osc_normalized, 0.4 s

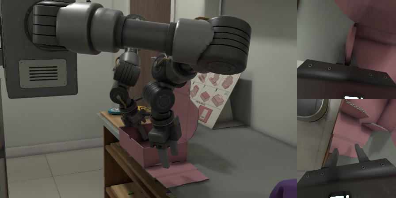R 393 -220 869, 28 15 -95, 75 58 32, 52. L 447 114 826, 47 2 -88, 1 -100 -2, 9. Camera -58 -1097 1264, 39 90 -22, 92 -39 2

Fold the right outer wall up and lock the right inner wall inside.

[-0.108, -0.258, -0.215, 0.042, -0.257, 0.477, -0.02, 0.000, -0.001, 0.000, 0.000, 0.000, 0.000, 0.88]
